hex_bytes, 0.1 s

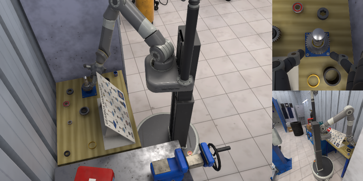R -413 1398 1318, -44 89 -7, -13 1 99, 69, tips 0 -48 175, 30 122 160, 0 44 175, -30 125 157. Base. Camera 1513, -4 76 65, 100 6 0

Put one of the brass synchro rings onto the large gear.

73482C8177D774F8659988008057BE80080D7F38008647E380080C7F4800800800
